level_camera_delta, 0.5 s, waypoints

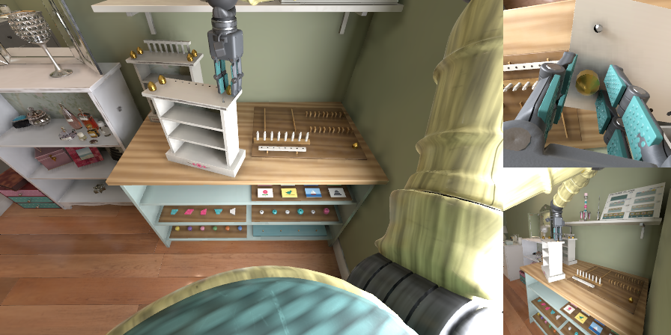R -68 282 614, 0 100 0, -91 0 41, 33. Base. Camera 614, 0 73 69, 100 0 0

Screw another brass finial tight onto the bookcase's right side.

R500501500500539500484 B500500500
